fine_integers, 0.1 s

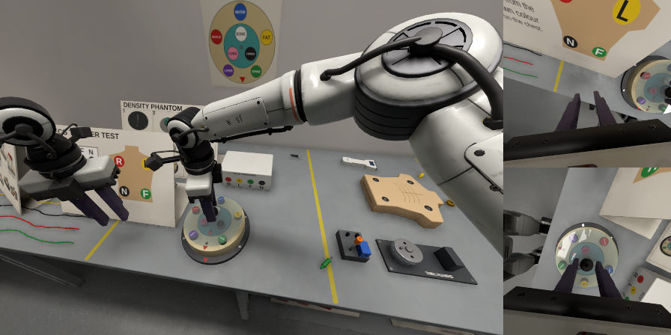R 434 114 104, 0 0 -100, 99 12 0, 41. L 390 348 138, 0 0 -100, 32 -95 0, 33. Base. Head 0 41. Camera 154 0 512, 75 0 -66, 0 -100 0
43444,11427,10420,-20836,-23463,-29,4111,39016,34805,13796,-30980,-5143,57,3333,0,0,0,1,7196

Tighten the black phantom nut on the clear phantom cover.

43446,11428,10320,-15023,-27546,-15,4110,39039,34791,13777,-30979,-5143,59,3333,-4,2,2,-21,7214
